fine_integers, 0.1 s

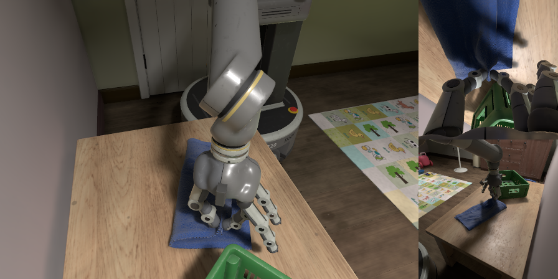R 426 696 70, 5 8 -100, -83 56 0, 2, tips 0 -14 177, 30 108 170, 0 12 179, -30 103 173. Camera 561 939 534, -29 -68 -67, -93 37 3
42613,69557,6959,-14278,27038,700,236,0,-1408,17684,3035,10775,17015,0,1159,17932,-3034,10293,17270

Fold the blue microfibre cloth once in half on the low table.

41590,70335,7026,-14604,26815,873,0,0,-302,17272,3034,10301,17294,0,-545,17222,-3034,9950,17459
